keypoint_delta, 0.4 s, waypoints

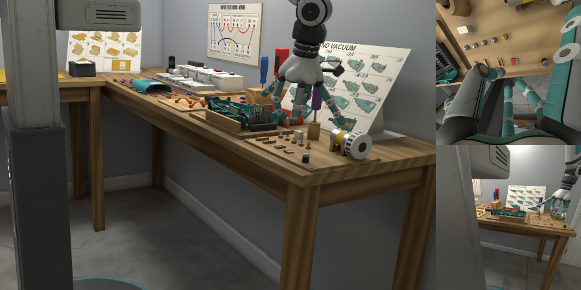R 193 223 1098, -9 98 15, -64 6 -76, 28, tips 0 -22 146, 113 -37 129, 13 18 146, -13 18 146, -113 -37 129. Base. Camera 1179, 1 27 96, 100 -4 0

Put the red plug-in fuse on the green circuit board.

R494530506516504475497497517t500500500i500500500m500500500r500500501l501501500 B500500500
